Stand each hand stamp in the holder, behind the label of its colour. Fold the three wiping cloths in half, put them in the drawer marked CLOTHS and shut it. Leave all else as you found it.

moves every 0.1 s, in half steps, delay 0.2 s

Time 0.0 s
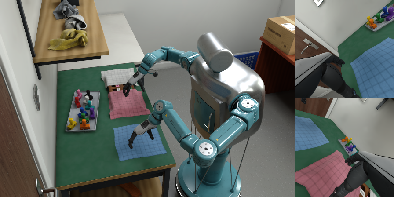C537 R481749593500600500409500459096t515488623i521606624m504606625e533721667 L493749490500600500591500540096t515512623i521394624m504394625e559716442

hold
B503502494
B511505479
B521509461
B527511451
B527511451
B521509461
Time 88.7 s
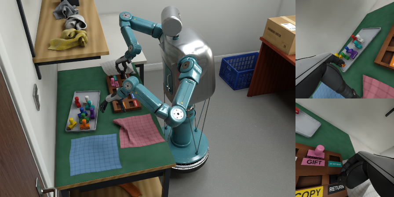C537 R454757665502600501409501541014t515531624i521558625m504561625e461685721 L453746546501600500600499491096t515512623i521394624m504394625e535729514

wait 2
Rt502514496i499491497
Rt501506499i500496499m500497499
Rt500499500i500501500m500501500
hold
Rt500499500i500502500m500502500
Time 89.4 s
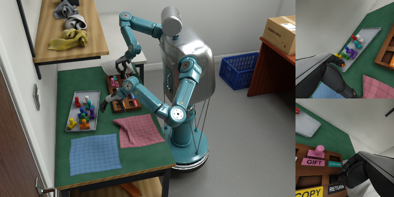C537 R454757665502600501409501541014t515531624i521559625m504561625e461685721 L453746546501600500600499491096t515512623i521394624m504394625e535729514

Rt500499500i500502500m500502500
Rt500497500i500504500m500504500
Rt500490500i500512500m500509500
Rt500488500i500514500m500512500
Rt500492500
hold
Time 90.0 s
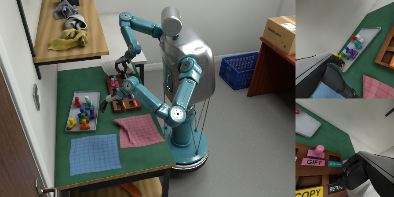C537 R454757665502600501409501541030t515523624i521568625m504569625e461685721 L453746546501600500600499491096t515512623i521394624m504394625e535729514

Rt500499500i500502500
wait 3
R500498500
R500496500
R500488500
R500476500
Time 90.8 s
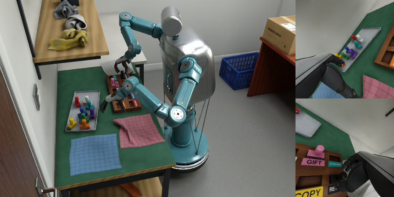C537 R454757665502600501409501541044t515517624i521576625m504576625e461685721 L453746546501600500600499491096t515512623i521394624m504394625e535729514

R500464498
R496458494500496500500
R487462481500490500500
R477470466500484500500
R466482448500478500500
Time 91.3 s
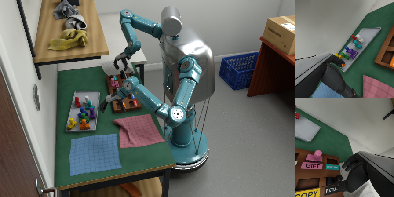C537 R454749664502600501408501539044t515517624i521576625m504576625e462681722 L453746546501600500600499491096t515512623i521394624m504394625e535729514

R457492437500472500500
R453498431498468500500
R451500429498466502500
R451502427498466502500
R451502427498466500500
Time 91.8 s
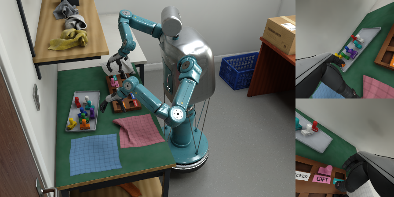C537 R444746649502600501401502517044t515517624i521576625m504576625e461679716 L453746546501600500600499491096t515512623i521394624m504394625e535729514

R451502427498466500500e491506463
R451502427498466502500e493502458
R451502427498466502500e493506458
R451500427498466500500e493512458
R451502427498466500500e493518456
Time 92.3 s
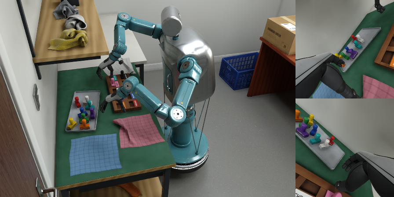C537 R431746630501600502401501486044t515517624i521576625m504576625e458680705 L453746546501600500600499491096t515512623i521394624m504394625e535729514

R451502427498466502500
R450502425498466502500
R451502427498466500500
R451502427498466500500
R453504429498468502500
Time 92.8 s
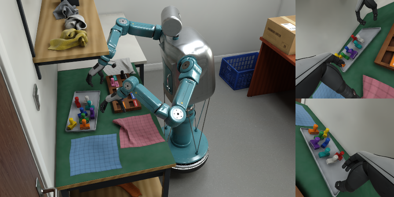C537 R418746610501600501410501456044t515517624i521576625m504576625e457685693 L453746546501600500600499491096t515512623i521394624m504394625e535729514

R457510437498472502500
R464516448498476500500
R478526468498484500500
R489534483498492502500
R495538492
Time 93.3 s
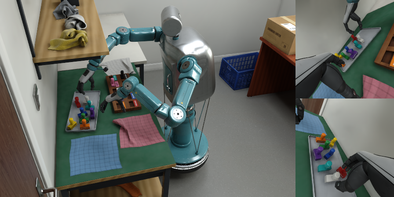C537 R407748594501600501424501435044t515517624i521576625m504577625e458693676 L453746546501600500600499491096t515512623i521394624m504394625e535729514

R498540496
R500534500500500500500
R500524500
R500514500
R500506500
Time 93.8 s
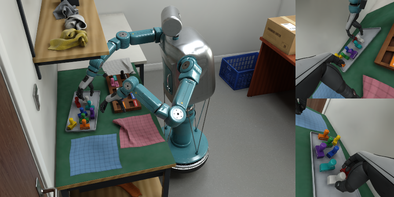C537 R406758593500600500426500433044t515517624i521576625m504576625e459699672 L453746546501600500600499491096t515512623i521394624m504394625e535729514

hold
hold
Rt500506500i500495500m500495500
hold
Ri500495500m500495500
Rt500504500i500495500m500495500
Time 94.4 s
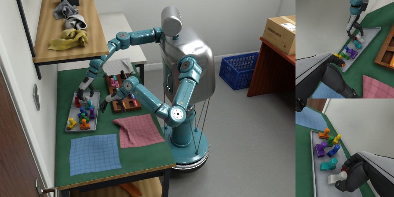C537 R406759593500600500426500433039t515520624i521574625m504574625e459700672 L453746546501600500600499491096t515512623i521394624m504394625e535729514

Rt500504500i500495500m500495500
Rt500504500i500495500m500495500
Rt500504500i500495500m500495500
Rt500504500i500495500m500495500
Rt500505500i500495500m500495500
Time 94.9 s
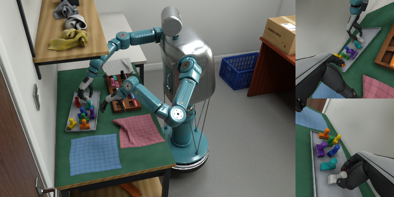C537 R406759593500600500426500433025t515526624i521566625m504566625e459700672 L453746546501600500600499491096t515512623i521394624m504394625e535729514

Rt500505500i500495500m500495500
Rt500505500i500495500m501500500
Rt500499500i500495500
Rt500505499i500497499m500497499
Rt501511496i500494497m500494498
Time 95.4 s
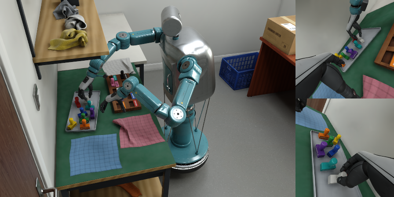C537 R406759593500600500426500433016t515530625i521560626m504563626e459700672 L453746546501600500600499491096t515512623i521394624m504394625e535729514

Rt501516495i499493497m500493498
hold
hold
hold
R500498500
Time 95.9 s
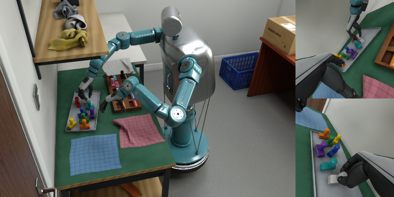C537 R406759593500600500426500433013t515532624i521558625m504562626e459700672 L453746546501600500600499491096t515512623i521394624m504394625e535729514

R500494500
R500484500
R500470500
R500452500
R500440502
R502436502
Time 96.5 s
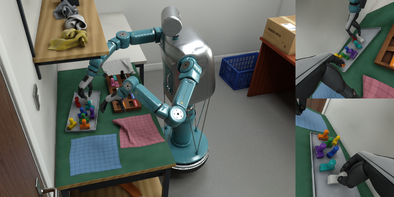C537 R406755593500600500426500433013t515532624i521558625m504562626e459698672 L453746546501600500600499491096t515512623i521394624m504394625e535729514

R504438504500504500500
R513450511500512500500
R523464516500520500500
R532480524500526500500
R538488527500532498500
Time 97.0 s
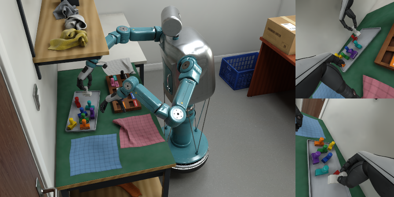C537 R407740594500600500423500436013t515532624i521558625m504562626e459690675 L453746546501600500600499491096t515512623i521394624m504394625e535729514

R540492531500534498500t501514496i500492497m500492497
R540494531500534500500t501513497i500493498
R540494531502536500500t501513496
R540494531502536500500m501493497
R542496529500536500500t501515495i499492497m501492497
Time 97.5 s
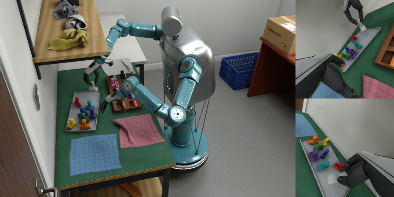C537 R417737601500600500408499460013t515532624i521558625m503562626e459681682 L453746546501600500600499491096t515512623i521394624m504394625e535729514

R542498531500536498500t501513496i499494497m501493497
R540500531500534498500t501514496i499493497
R540502531500534500500t501516495i500492497m501492497
R542506529502536500500t501514496i500493498
R542506529502536498500t501516495i499492497m500492496e505484492
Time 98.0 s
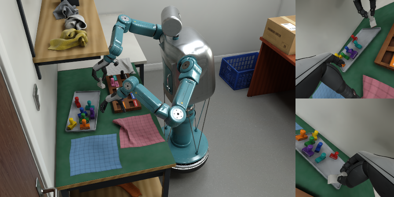C537 R428736609500600500400500491013t516532624i521558625m504562626e460676684 L453746546501600500600499491096t515512623i521394624m504394625e535729514

R542506529500534498500t501518494i499491497m500491496
R542506531500534500500t501519494
R540508529502534500500t501516495i500492497m501492497
R536512525502530498500t501518494i499491496m501491496
R528524520500524498500t501516495i499492497m501492497
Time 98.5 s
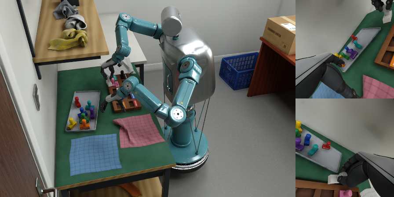C537 R439737618500600500403500523012t516532624i521557625m503562626e461673683 L453746546501600500600499491096t515512623i521394624m504394625e535729514

R519534515500516500500t500513496i499495498
R511544507500508500500
R504548502
R500540500
R500530500
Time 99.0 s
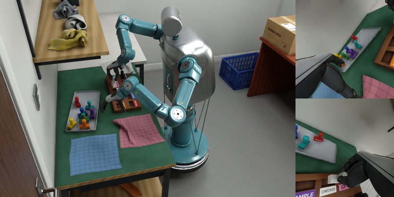C537 R445744622500600500409500541013t516532624i521558625m504562626e460675681 L453746546501600500600499491096t515512623i521394624m504394625e535729514

R500518500
hold
R500502500
hold
hold
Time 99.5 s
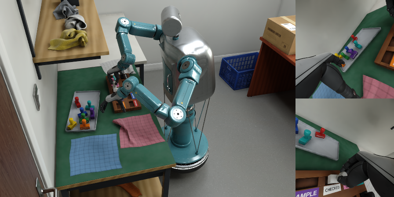C537 R445751622500600500409500541013t516532624i521558625m504562626e459679680 L453746546501600500600499491096t515512623i521394624m504394625e535729514

R500500498502500500500
R498502496502498500500
R498504496504496500500
R498506494504494500500
R500508494504494500500
R500510498
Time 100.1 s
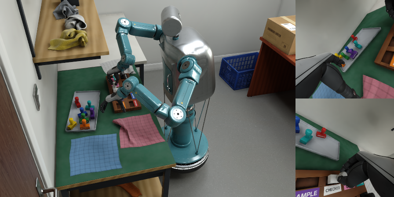C537 R445752622500600502408499540013t516532624i521558625m504562626e460680679 L453746546501600500600499491096t515512623i521394624m504394625e535729514

R500510500
R500510500
R500512500
R500512500
R500510500
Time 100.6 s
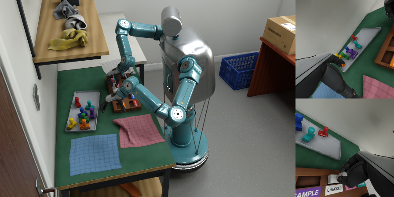C537 R445755621500600503407499538013t516532624i521558625m504562626e460681678 L453746546501600500600499491096t515512623i521394624m504394625e535729514

R500510500
R500510500
R500508500
R500500500t501516495i499493498m500491496
Rt501517494i499492497
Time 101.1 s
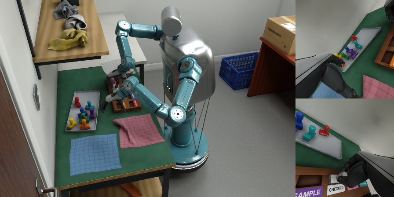C537 R445757621500600503407499538013t516532624i521558625m504562626e459683677 L453746546501600500600499491096t515512623i521394624m504394625e535729514

hold
R500500502
hold
hold
Rt500513496i500494498m501493497
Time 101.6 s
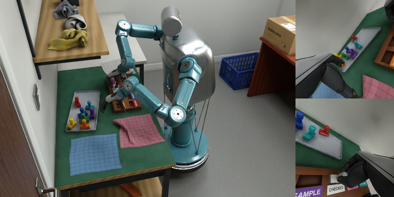C537 R445757621500600503407499538012t516532624i521558625m503562625e459682677 L453746546501600500600499491096t515512623i521394624m504394625e535729514

Rt500505499i500498499m500497499
Rt500499500i500501500m500501500
Rt500499500i500501500m500501500
Rt500499500i500502500m500502500
Rt500498500i500502500m500502500
Rt500495500i500507500m500505500
Rt500489500i500513501m500510500
Rt500489500i500514501m501511500
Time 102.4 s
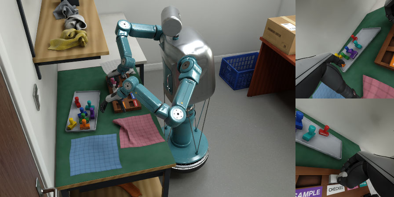C537 R445757621500600503407499538019t516529624i521561625m503565626e459682677 L453746546501600500600499491096t515512623i521394624m504394625e535729514

hold
Ri500505500
hold
hold
hold
hold
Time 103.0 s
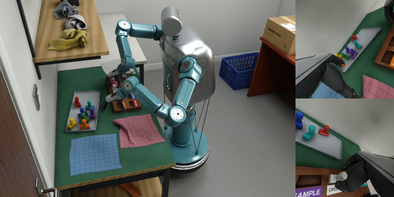C537 R445757621500600503407499538044t515518624i521576626m504576626e459682677 L453746546501600500600499491096t515512623i521394624m504394625e535729514

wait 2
R500496500
R500486500
R500476500
R500464498500498500500
R498458496500496498500
R489462489500490498500
R482472479500482500500
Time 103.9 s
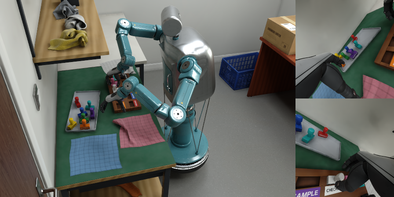C537 R445752621500600503407499537044t515518624i521576626m504576626e460680678 L453746546501600500600499491096t515512623i521394624m504394625e535729514

R476484470500476500500
R471494464500470500500
R467500462498466500500
R465500460498466500500
R465500460498466500500
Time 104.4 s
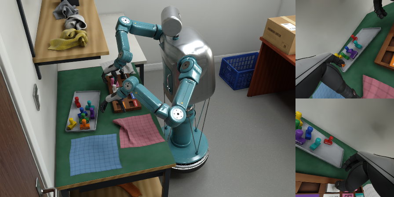C537 R440746615501600503402500520044t515518624i521576626m504576626e460677679 L453746546501600500600499491096t515512623i521394624m504394625e535729514

R467502460498466500500
R467502460498466500500
R467500460498466500500
R467500460498466500500
R467502460498466500500
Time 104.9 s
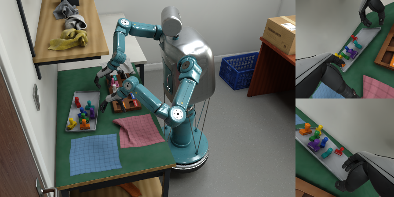C537 R431746605500600502401500489044t515518624i521576626m504576626e460680678 L453746546501600500600499491096t515512623i521394624m504394625e535729514

R467502460498466500500
R467500460498466500500
R467500460498466500500
R467502460498466500500
R467502460498466500500
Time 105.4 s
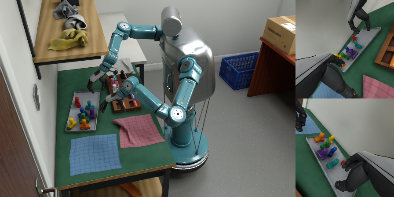C537 R422746594500600502409501459044t515518624i521576626m504576626e459685675 L453746546501600500600499491096t515512623i521394624m504394625e535729514

R467502460498468500500
R471506464498470500500e509542463
R476514472500476500500e513542463
R483526483500484500500
R491532489500490502500
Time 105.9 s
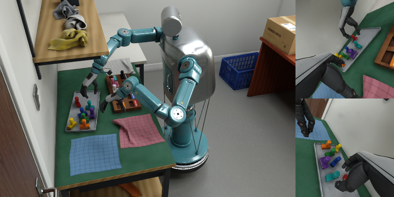C537 R414747583501600500425501434044t515518624i521576626m504576626e461694666 L453746546501600500600499491096t515512623i521394624m504394625e535729514

R496538496
R500540498
R500534500
R500524500
R498514500
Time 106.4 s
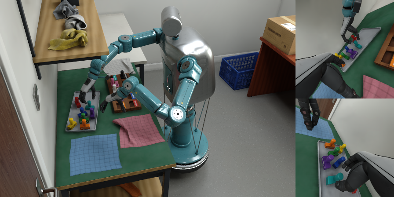C537 R412755581500600501431501428044t515518624i521576626m504576626e463701661 L453746546501600500600499491096t515512623i521394624m504394625e535729514

R500506500
hold
hold
hold
Rt500506500i500494500m500494500
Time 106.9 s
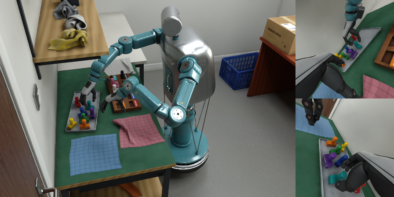C537 R412759581500600501431500428044t515518624i521576626m504576626e464703661 L453746546501600500600499491096t515512623i521394624m504394625e535729514

hold
Rt500506500i500494500m500494500
Rt500505500i500494500m500494500
Rt499504500i500494500m500494500
Rt499504500i500494500m500494500
Rt500505500i500494500m500494500
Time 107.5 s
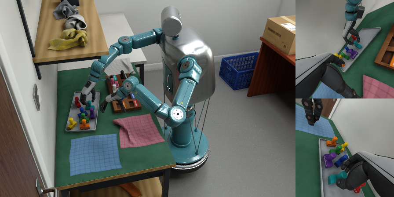C537 R412759581500600500431500428030t516524625i521569626m504569626e463703661 L453746546501600500600499491096t515512623i521394624m504394625e535729514

Rt500505500i500494500m500494500
Rt500505500i500494500m500494500
Rt500500499i500493500m500499499
Rt500505499i500497499m500497499
R500502500t501513496i499493497m500495497
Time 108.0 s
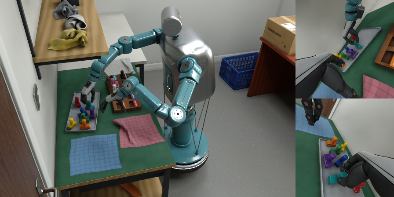C537 R412759581500600500431500428017t515529625i521560626m504561627e463703661 L453746546501600500600499491096t515512623i521394624m504394625e535729514

Rt502517495i499493496m500494497
hold
Rt501515496i500492497m501494498
hold
hold
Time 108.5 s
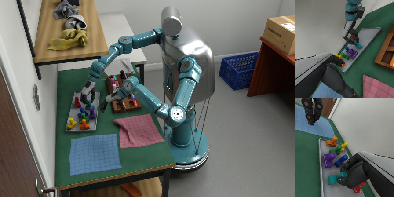C537 R412759581500600501431500428014t516531624i521558625m504561625e464703661 L453746546501600500600499491096t515512623i521394624m504394625e535729514

R500498500
R500494500
R500482500
R500470500
R500452500
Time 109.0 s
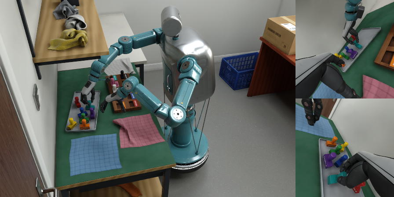C537 R412759581500600501431500428014t516531624i522558625m504561626e463703661 L453746546501600500600499491096t515512623i521394624m504394625e535729514

R500440502
R502434504
R503438510500504498500
R506450524500512498500
R511464539500520500500
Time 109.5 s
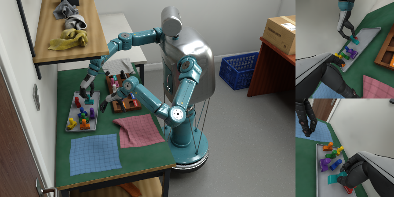C537 R412746581500600500431500428014t516531624i522558625m504561626e463696662 L453746546501600500600499491096t515512623i521394624m504394625e535729514

R516480557500526500500t500515496m500492497
R521490569500532500500t501517495i499490497
R523494574500534500500t501519494i499489496m500491496
R523494574500534498500t501520493i499488496
R521494575500536498500
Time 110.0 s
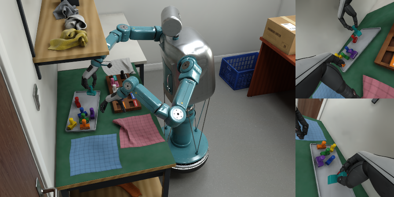C537 R415737593500600500418500443013t516531624i522558625m504561626e459687676 L453746546501600500600499491096t515512623i521394624m504394625e535729514

R521494575500536498500i498489496
R523496574502534498500
R523496574502534498500
R523498574502536500500
R521500575502536500500
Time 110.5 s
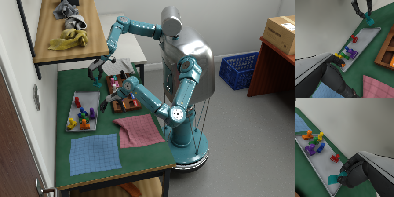C537 R421736613500600499404500471013t515532624i521557625m503561626e458680693 L453746546501600500600499491096t515512623i521394624m504394625e535729514

R521504575502536498500
R523506572500534498500
R523506572500534500500
R521506575502536500500
R521506575502536498500
